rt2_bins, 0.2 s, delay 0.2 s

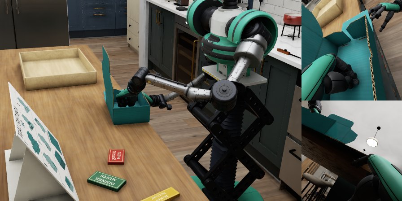R 400 -242 765, 89 32 -34, 32 11 94, 96, tips 15 -12 123, 24 102 125, 6 107 125, -10 40 66, -22 39 60. L 492 36 863, -2 2 -100, -31 95 2, 0, tips 15 -60 118, 23 -42 121, 5 -42 119, -10 -44 55, -22 -42 50. Base. Camera 930 1478 1552, -32 -87 -39, -94 34 2

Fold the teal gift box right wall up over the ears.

0 126 128 145 127 130 131 0 128 130 128 128 125 129 129 125 128 128 128 128 128 128 128 128 128 128 128 128 128 255 130 118 123 127 132 127 128 133 126 128 130 130 128 129 131 128 128 128
